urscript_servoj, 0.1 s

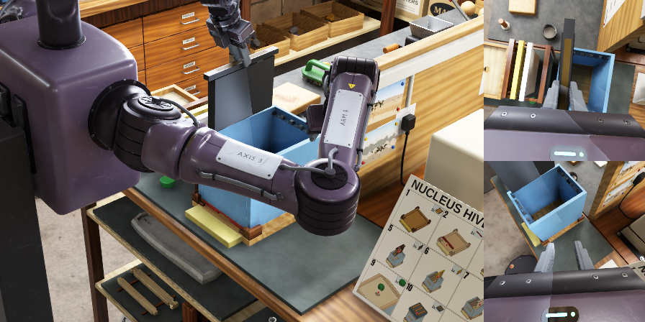R joints 73 68 -62 109 -65 11 -107, 531 -188 370, 32 56 -76, 87 -50 0, 35. L joints 133 26 -129 98 -60 11 -16, 595 149 404, 41 4 -91, 9 -100 0, 18. Torso joints 933. Base. Camera -483 -1093 1148, 56 64 -53, 76 -65 2
servoj([1.2674, 1.1797, -1.0750, 1.9004, -1.1410, 0.1935, -1.8724]) # right
rq_move(174) # right
servoj([2.3223, 0.4574, -2.2439, 1.7184, -1.0484, 0.1948, -0.2761]) # left
rq_move(212) # left
set_torso([0.933])
set_base([0.000, 0.000, 0.0000])

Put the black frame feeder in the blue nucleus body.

servoj([1.2659, 1.1809, -1.0754, 1.9021, -1.1393, 0.1927, -1.8722]) # right
servoj([2.3071, 0.4638, -2.2326, 1.7032, -1.0252, 0.1939, -0.3416]) # left
rq_move(255) # left
set_base([0.000, 0.000, -0.0001])
